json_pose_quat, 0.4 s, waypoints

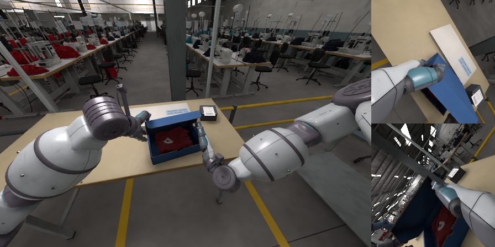R 626 -87 146, 57 82 -5, 82 -57 -6, 34, tips 73 128 92, 37 175 121, 6 190 126. L 637 4 217, 32 -83 -46, -43 -55 72, 66, tips 79 -97 102, 37 -177 120, 7 -189 126. Base. Camera 222 -17 574, 76 -15 -63, -20 -98 0
{"right": {"position": [0.626, -0.087, 0.146], "rotation": [0.335, -0.653, -0.317, -0.601], "gripper": 0.034, "thumb": [0.073, 0.128, 0.092], "index": [0.037, 0.175, 0.121], "middle": [0.006, 0.190, 0.126]}, "left": {"position": [0.637, 0.004, 0.217], "rotation": [0.458, 0.845, -0.116, 0.250], "gripper": 0.066, "thumb": [0.079, -0.097, 0.102], "index": [0.037, -0.177, 0.120], "middle": [0.007, -0.189, 0.126]}, "base": [0.000, 0.000, 0.000]}

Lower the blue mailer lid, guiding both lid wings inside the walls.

{"right": {"position": [0.626, -0.086, 0.146], "rotation": [0.336, -0.652, -0.319, -0.600], "gripper": 0.033, "index": [0.037, 0.173, 0.123]}, "left": {"position": [0.640, -0.003, 0.210], "rotation": [0.427, 0.867, -0.111, 0.233], "thumb": [0.078, -0.097, 0.100], "index": [0.037, -0.175, 0.123]}}
